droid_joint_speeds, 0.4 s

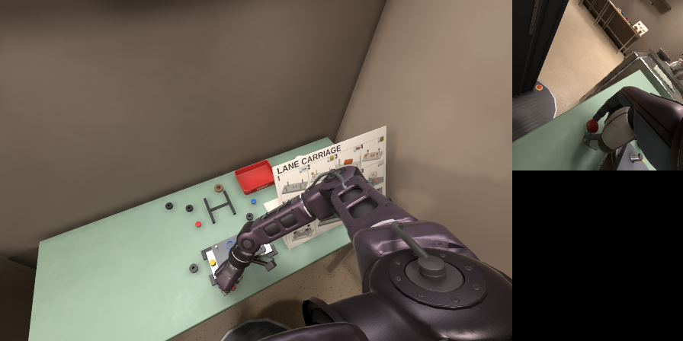R joints 49 34 -110 89 92 -28 -69, 289 -40 19, 0 0 -100, -35 94 0, 12, tips 13 21 104, 13 56 106, 5 37 62, -8 34 55, -18 33 50. Torso joints 864. Base. Camera 119 -36 760, 56 -27 -78, -44 -90 0

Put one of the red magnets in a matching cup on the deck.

[0.00, 0.00, 0.00, 0.00, 0.00, 0.00, 0.00, 1.00, 0.001, 0.004, 0.000, 0.002, -0.013, -0.002, 0.000, 0.000, 0.000, 0.000, 0.000, 0.000, 0.000, 0.000, 0.000, 0.000, 0.000, 0.000, 0.000]
